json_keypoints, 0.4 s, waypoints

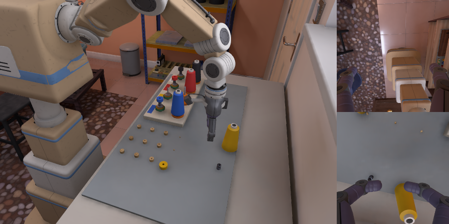R 4 -679 966, 0 1 -100, 97 24 0, 34, tips 0 -26 130, 0 25 130. L 454 134 1057, 0 0 -100, 0 -100 0, 126, tips 0 75 146, 0 -74 147. Base. Camera -581 -748 1480, 75 27 -60, 34 -94 0
{"right": {"points": [3.8, -679.8, 1086.4, -22.4, -685.5, 966.3, 30.4, -672.7, 966.5], "thumb": [0.0, -25.7, 129.7], "index": [0.0, 25.3, 130.3]}, "left": {"points": [453.6, 133.5, 1177.1, 453.7, 60.5, 1057.1, 454.3, 206.6, 1057.1], "thumb": [0.0, 74.6, 146.0], "index": [0.0, -74.1, 146.5]}, "base": [0.0, 0.0, 0.000]}

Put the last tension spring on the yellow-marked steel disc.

{"right": {"points": [-48.9, -729.8, 1026.4, -75.7, -736.6, 906.5, -22.6, -723.7, 906.4], "thumb": [0.0, -25.6, 129.7], "index": [0.0, 25.4, 130.2]}, "left": {"points": [453.6, 133.4, 1177.2, 453.8, 60.5, 1057.1, 454.3, 206.6, 1057.2]}, "base": [-0.2, -0.1, 0.000]}
